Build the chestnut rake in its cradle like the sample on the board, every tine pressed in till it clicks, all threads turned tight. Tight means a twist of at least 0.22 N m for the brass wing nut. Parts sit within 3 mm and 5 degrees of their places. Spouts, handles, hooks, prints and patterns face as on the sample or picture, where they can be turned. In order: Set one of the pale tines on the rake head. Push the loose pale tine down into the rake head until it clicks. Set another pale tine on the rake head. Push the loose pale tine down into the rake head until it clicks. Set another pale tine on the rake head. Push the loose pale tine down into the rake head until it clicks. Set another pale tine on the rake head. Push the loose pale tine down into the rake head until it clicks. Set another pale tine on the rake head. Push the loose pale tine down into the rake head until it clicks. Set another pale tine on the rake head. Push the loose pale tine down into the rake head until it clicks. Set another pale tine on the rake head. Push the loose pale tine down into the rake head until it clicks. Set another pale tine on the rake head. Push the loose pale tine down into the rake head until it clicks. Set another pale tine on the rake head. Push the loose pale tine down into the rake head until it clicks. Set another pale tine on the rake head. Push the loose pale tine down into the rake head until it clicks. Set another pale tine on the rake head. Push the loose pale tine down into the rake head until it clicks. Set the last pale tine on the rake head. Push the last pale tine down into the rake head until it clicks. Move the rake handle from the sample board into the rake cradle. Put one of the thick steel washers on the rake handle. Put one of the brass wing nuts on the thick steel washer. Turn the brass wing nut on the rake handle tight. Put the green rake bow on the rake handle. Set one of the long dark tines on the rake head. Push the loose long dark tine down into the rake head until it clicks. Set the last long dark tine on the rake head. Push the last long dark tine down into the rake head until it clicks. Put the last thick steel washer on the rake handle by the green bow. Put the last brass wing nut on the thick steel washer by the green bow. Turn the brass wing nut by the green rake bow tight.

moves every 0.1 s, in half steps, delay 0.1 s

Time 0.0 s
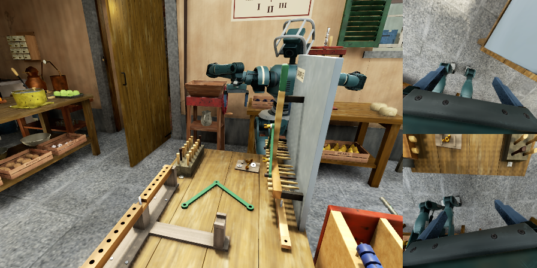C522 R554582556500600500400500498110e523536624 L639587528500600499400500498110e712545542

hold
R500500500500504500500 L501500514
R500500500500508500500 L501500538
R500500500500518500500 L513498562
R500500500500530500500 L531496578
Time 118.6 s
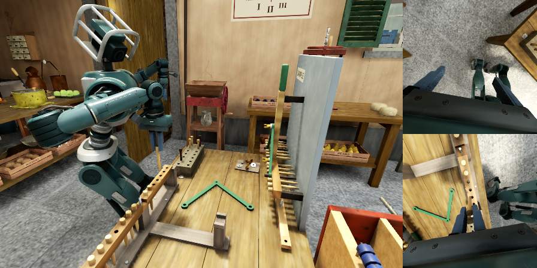C522 R462590421500600501403500524014e398552381 L442577596501600500524500403110e392548646

R487528466e457488508
R496522484
hold
hold
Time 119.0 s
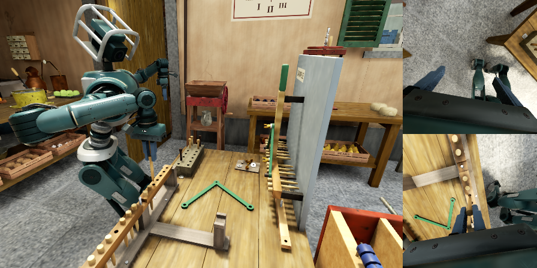C522 R460594414500600500403500524014e392551382 L442577596501600500524500403110e392548646

R500500500
hold
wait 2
R500510500
R498520501
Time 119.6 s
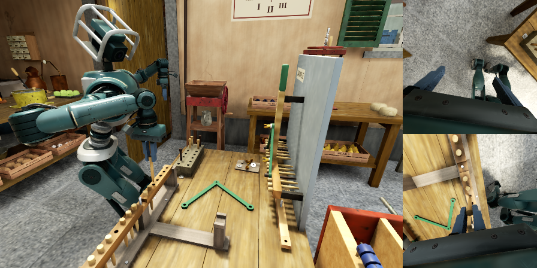C522 R460596414500600500403500524014e392550382 L442577596501600500524500403110e392548646

R498524501
R500526500
R500532500
R500538500
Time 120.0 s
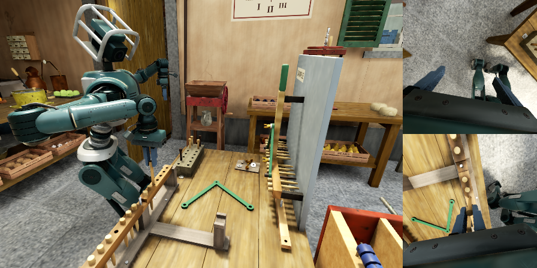C522 R460601414500600500403500524014e391550383 L442577596501600500524500403110e392548646

R500538500
R500536500500500500510
R500522500500500500509
hold
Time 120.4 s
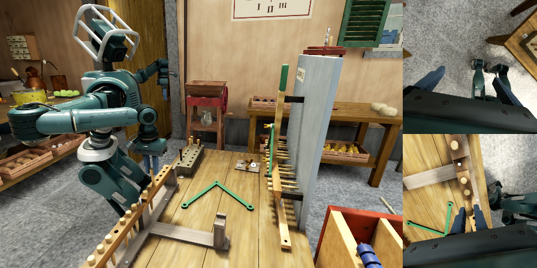C522 R460608414500600500403500524023e391549383 L442577596501600500524500403110e392548646

hold
R500496500
R500484500
R501470502e497508499
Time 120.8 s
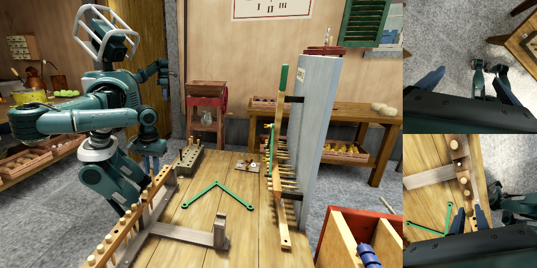C522 R460606414500600500403500524023e391549383 L442577596501600500524500403110e392548646

R501462502e502512499
R501462502
R500476500
hold
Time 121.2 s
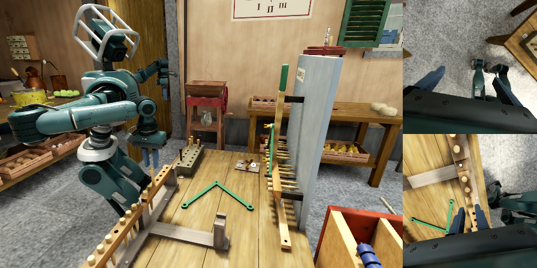C522 R460600414500600500403500524023e392550382 L442577596501600500524500403110e392548646

hold
R500502500500500500477
hold
R500500500
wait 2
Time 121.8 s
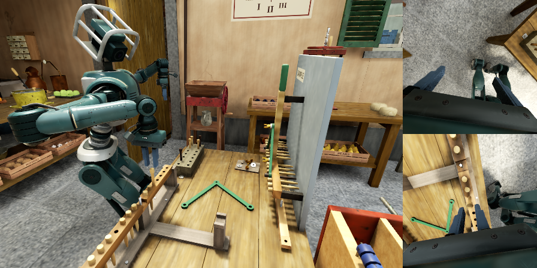C522 R460600414500600500403500524010e392550382 L442577596501600500524500403110e392548646

hold
hold
hold
R500504500
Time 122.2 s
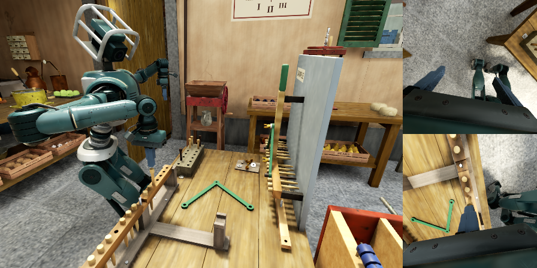C522 R460600414500600500403500524000e392550382 L442577596501600500524500403110e392548646

R500520500
R500540500
R500552500
R500558500
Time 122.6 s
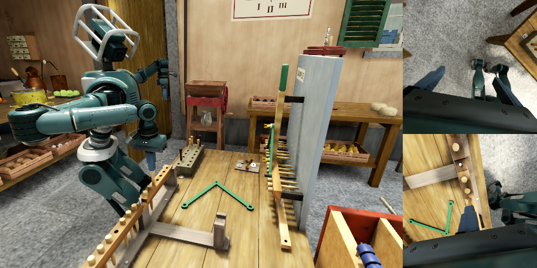C522 R460606414500600500403500524000e392549383 L442577596501600500524500403110e392548646

R500562500
R499560498e508502498
R499548498
R499538498
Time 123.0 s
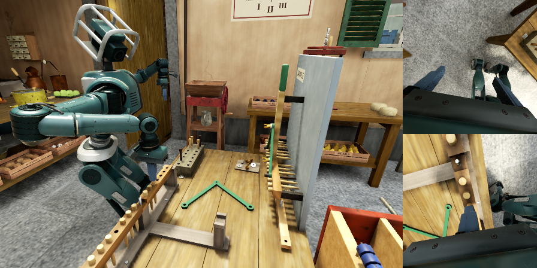C522 R460616414500600500403500524000e393549382 L442577596501600500524500403110e392548646

hold
R499530498
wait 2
R500504500
R502478508501500502534
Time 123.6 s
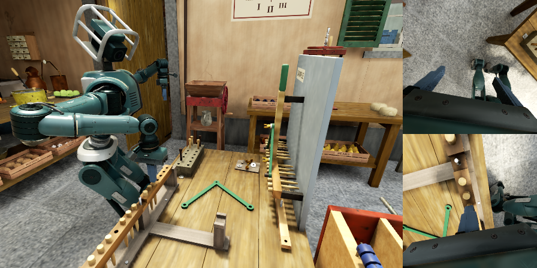C522 R460616415501600500403501524000e393549382 L442577596501600500524500403110e392548646

R509450536
R516438568e555510490
R524460591e589512486
R527486601e614508491
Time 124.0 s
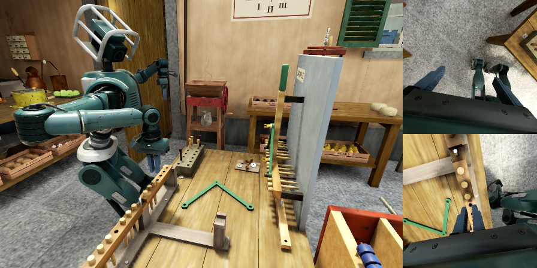C522 R462607424500600500403500524021e404550380 L442577596501600500524500403110e392548646

R527498607
R527500610
R527500610
R526500608
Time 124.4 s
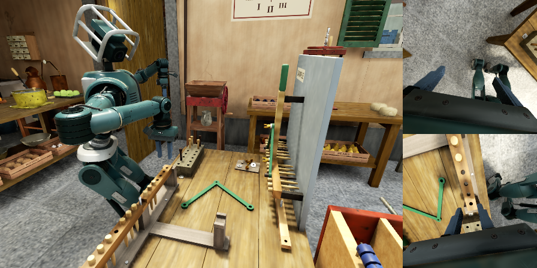C522 R468606447500600500403500524034e434551383 L442577596501600500524500403110e392548646

R528500609
R528500609
R527500610e619500585
R526502608e605496592
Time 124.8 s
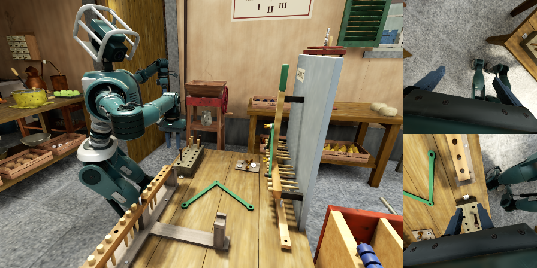C522 R474606473500600500403500524034e462552399 L442577596501600500524500403110e392548646

R526500608
R526500608
R528500609
R527500610
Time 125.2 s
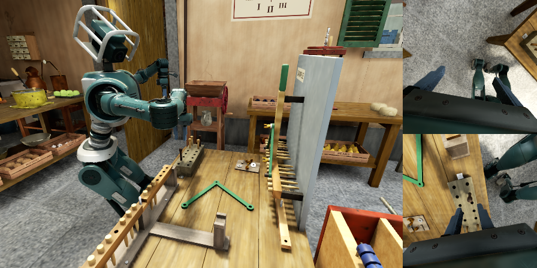C522 R479606494500600500403500524034e480552421 L442577596501600500524500403110e392548646

R526500608
R526502604
R522514588
R517526565
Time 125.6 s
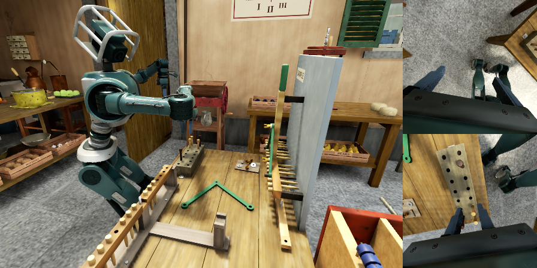C522 R484606516500600500403500524034e488553443 L442577596501600500524500403110e392548646

R512540537
R506546517
R503532505
R500512500
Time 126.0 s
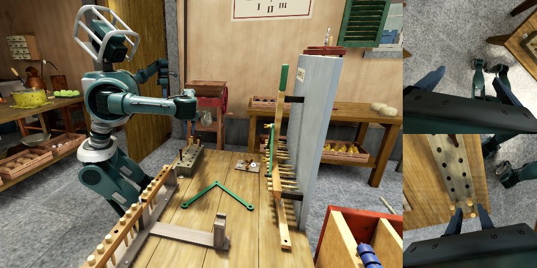C522 R486615524500600500403500524034e488558448 L442577596501600500524500403110e392548646

hold
hold
hold
R500516500
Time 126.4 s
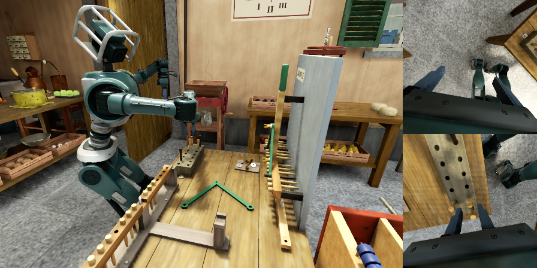C522 R486615524500600500403500524034e488558448 L442577596501600500524500403110e392548646

R500534500
R499544498
R499540498
R499524498
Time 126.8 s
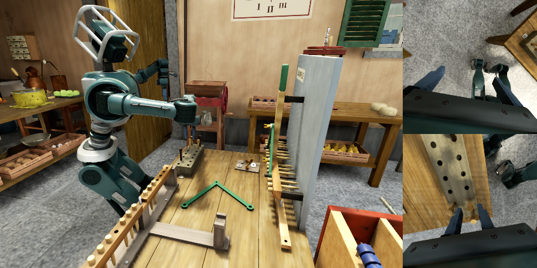C522 R486623523500600500403500524034e488562448 L442577596501600500524500403110e392548646

hold
hold
R500500500500500500466
hold
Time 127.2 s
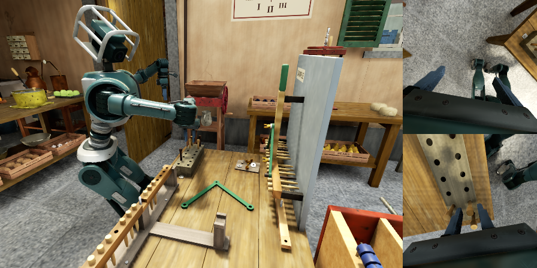C522 R486624523500600500403500524029e488562448 L442577596501600500524500403110e392548646

hold
hold
hold
hold
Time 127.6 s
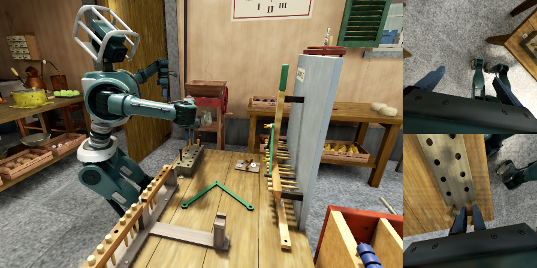C522 R486624523500600500403500524014e488562448 L442577596501600500524500403110e392548646

R500496500
R500474500
R500448500
R500420500e504454498
R499402498e504442498
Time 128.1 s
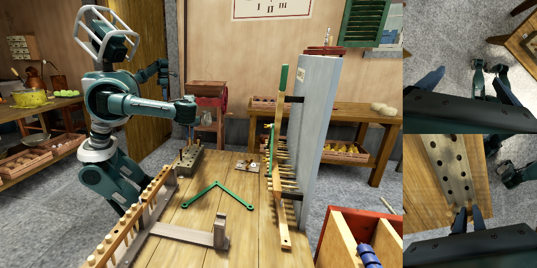C522 R486616523500600500403500524014e488557448 L442577596501600500524500403110e392548646

R496394488
R492400471
R486420442
R481446418
